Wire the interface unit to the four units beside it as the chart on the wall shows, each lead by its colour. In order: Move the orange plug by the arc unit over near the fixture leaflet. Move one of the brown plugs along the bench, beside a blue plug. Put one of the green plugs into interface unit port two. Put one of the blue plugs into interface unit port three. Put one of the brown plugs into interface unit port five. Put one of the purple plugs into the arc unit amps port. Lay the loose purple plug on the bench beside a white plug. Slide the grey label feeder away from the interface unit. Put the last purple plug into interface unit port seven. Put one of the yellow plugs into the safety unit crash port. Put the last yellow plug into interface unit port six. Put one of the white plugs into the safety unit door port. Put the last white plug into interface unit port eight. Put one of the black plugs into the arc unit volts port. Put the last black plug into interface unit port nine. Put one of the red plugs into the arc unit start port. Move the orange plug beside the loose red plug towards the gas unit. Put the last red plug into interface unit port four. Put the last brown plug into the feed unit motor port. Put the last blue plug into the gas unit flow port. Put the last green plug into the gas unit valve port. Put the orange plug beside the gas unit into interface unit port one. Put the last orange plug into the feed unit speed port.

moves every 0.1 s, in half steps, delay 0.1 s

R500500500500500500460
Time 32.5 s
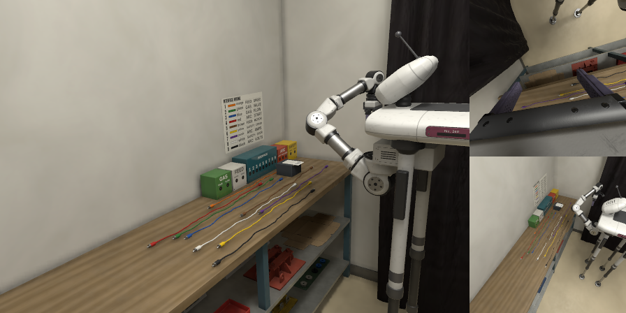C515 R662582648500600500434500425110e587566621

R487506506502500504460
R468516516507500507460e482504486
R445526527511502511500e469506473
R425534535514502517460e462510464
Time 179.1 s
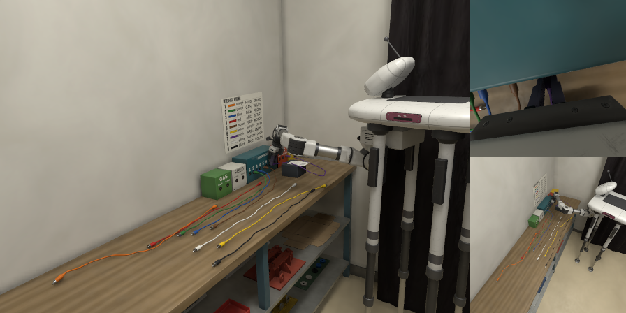C515 R549653758474595518561502579013e572600657

hold
R498502500502498502500
hold
hold
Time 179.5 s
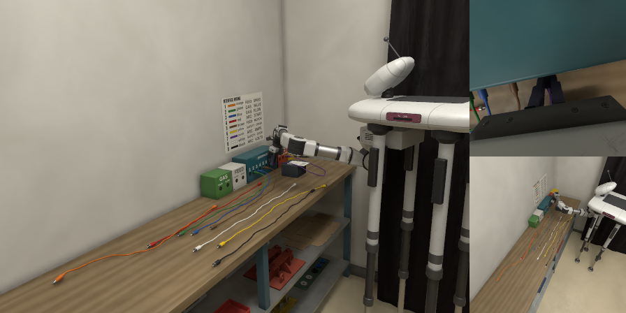C515 R549653758474595519561501579013e572600657

R498502500502500502500
R498504500505500507500
R498504500509500511500
R498506500512500513500
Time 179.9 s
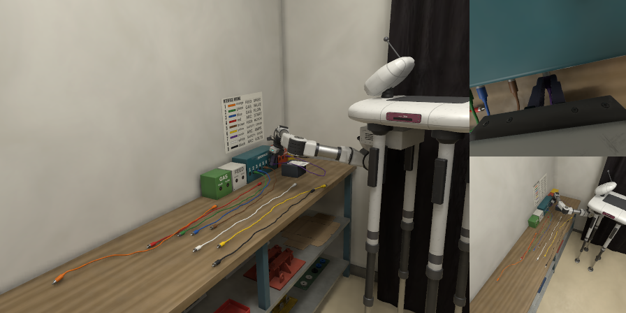C515 R550653758470593521561501579013e571600656

R496504500509500511500
R494504503505500506500
R491502507
R487502510
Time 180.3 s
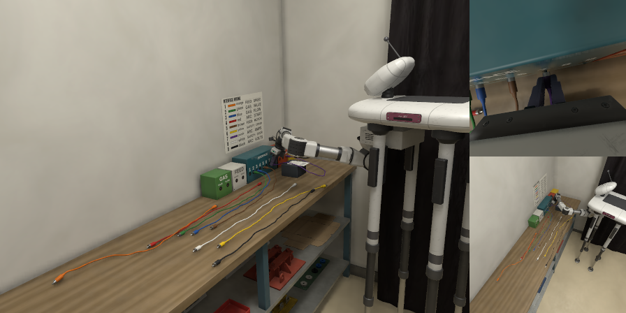C515 R550654758465590526561500579013e571600652

R485504510
R485504510
R483502512
R498502500500500500500
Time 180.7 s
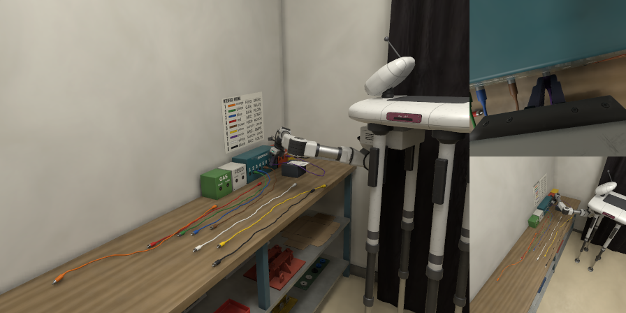C515 R549654759466591526561501579013e571600653

R498502500502500502500
hold
hold
hold
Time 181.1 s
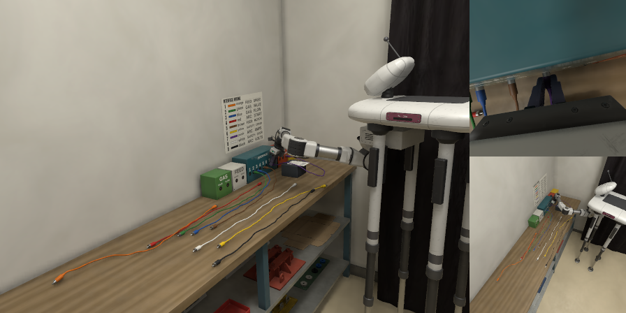C515 R549654759466590526561500579013e571600653

hold
R500502500502500502500
R502502498
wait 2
R500500500500500500500
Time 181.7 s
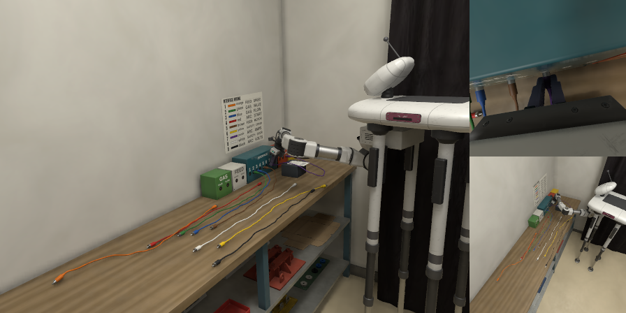C515 R549654759465590528561500579013e571600652

hold
hold
hold
R500500500500500500515
R500500500500500500512
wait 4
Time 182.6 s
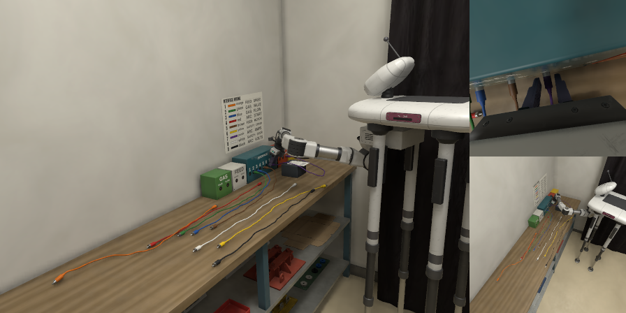C515 R549654759465590528561500579026e571600652

R502498500
R507480495498500500500
R515458488
R525448473500512500500
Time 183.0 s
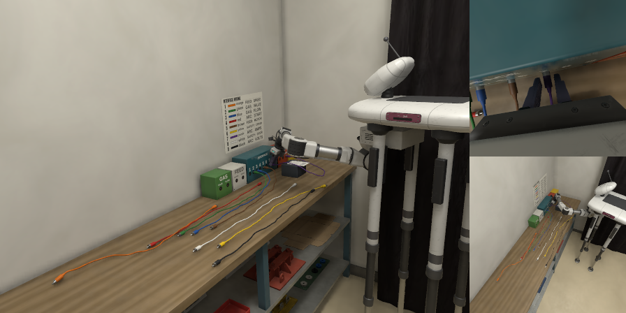C515 R549652759465590527561500579025e571599652

R535448456500526500500
R540460443500534498500
R543476439498538498500
R543490439498540498500
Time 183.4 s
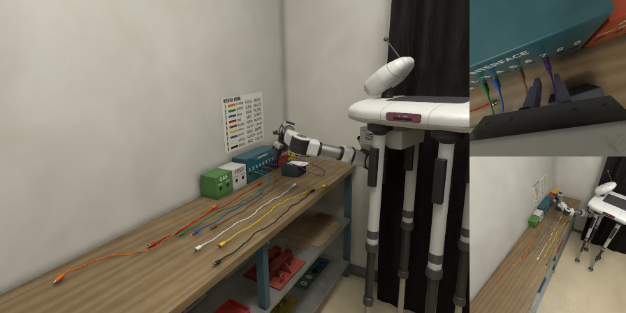C515 R556642750470590532573500569025e572595641

R541496439500540498500
R539500439500540500500
R538500441500540500500
R538500443500540498500
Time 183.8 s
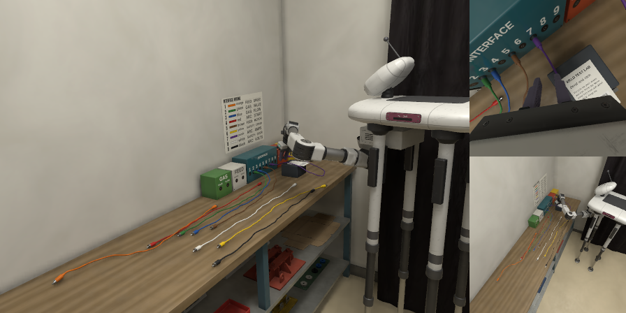C515 R565640737480590539589501545025e574598624

R538502443498540498500
R538502445498540498500
R536500446500540498500
R536500446500538498500
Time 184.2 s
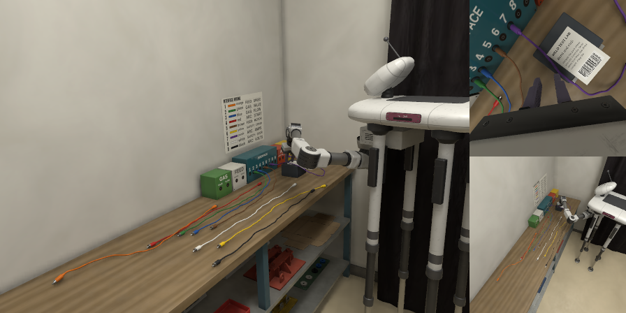C515 R573640725492590542599501517025e577604611

R536500446498538498500
R536500448498540500500
R534502446498540500500
R536502446500540498500
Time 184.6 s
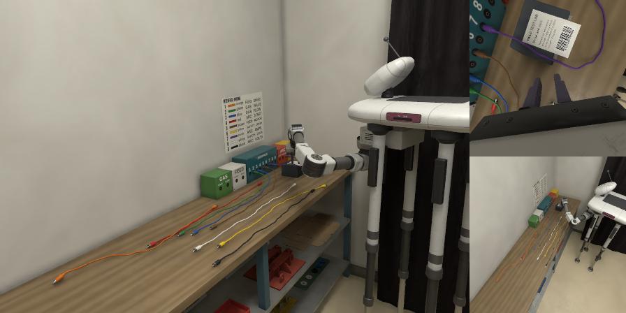C515 R581640712506590542599501485025e582612599

R536500446500540498500
R536500446498538498500
R536500446498538500500
R538500445498540500500
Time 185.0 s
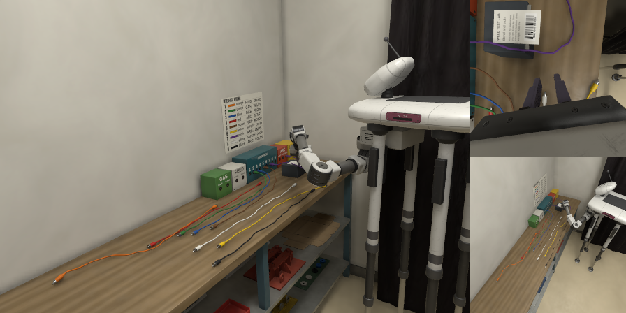C515 R588640702517590539592500461025e585617594

R538500443498540498500
R540502441498540498500
R541502439500540500500
R543510437500538500500
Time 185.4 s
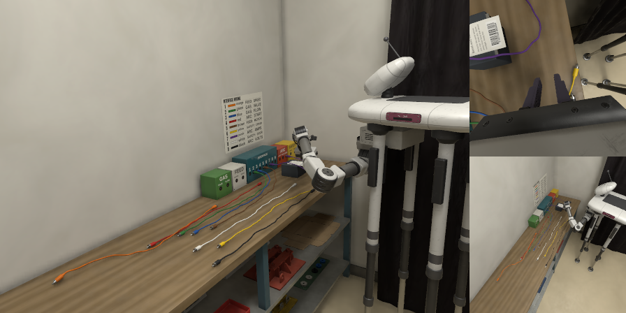C515 R596640690527591532577500436025e589623588

R541520437498538498500e531522468
R530532450498534498500e531504468
R521542469498526500500e522508479
R509540487498514500500e511516491
